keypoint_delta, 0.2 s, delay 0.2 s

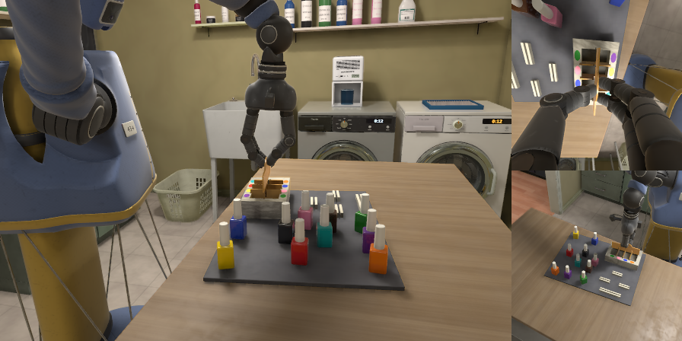R 18 224 842, -9 100 4, -99 -9 13, 0, tips 0 -10 176, 15 10 178, -15 10 178. Base. Camera 348, -1 29 96, 100 3 0

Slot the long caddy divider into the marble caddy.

R499508501502501498502501498t500521490i500485493m500484493 B500500500
